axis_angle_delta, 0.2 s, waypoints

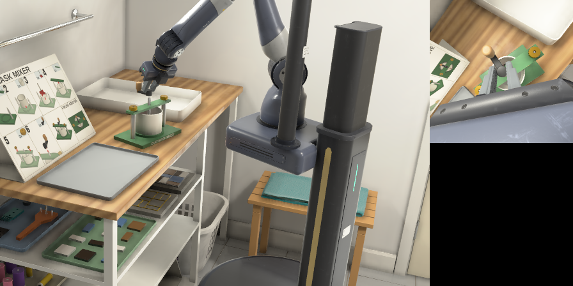R 460 216 177, 58 -14 -80, -25 -97 -1, 20. Base. Camera -926 1540 769, 59 -72 -38, -76 -65 7

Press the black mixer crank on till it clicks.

position: 0.0 0.0 -0.2; rotation: -0.03 -0.09 1.00 0.1; gripper: 0.0
base: 0.0 0.0 0.0
